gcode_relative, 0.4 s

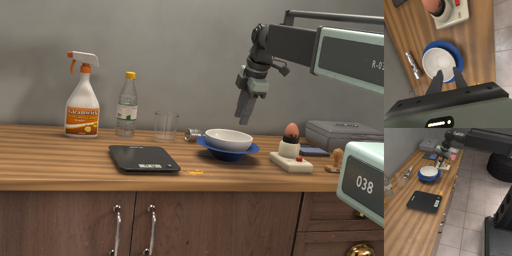R -24 -864 150, 0 -33 -94, -1 94 -33, 30. Camera 606 487 439, -33 -92 -22, -94 30 12

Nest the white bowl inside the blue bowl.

G91 G1 X-0.4 Y-0.1 Z5.1 A0.7 B0.0 C0.0 S30.0
